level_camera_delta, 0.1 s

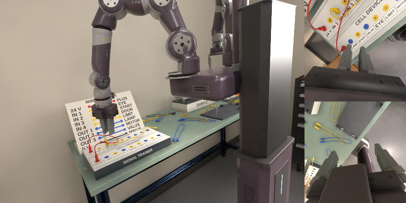R 452 58 1151, 0 100 0, 99 0 -17, 94. L -221 251 657, -7 99 16, 94 11 -33, 21. Base. Camera 1240, -3 22 98, 99 12 0

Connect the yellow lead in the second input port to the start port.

R500500500500500500500 L490500517489534507500 B500500500
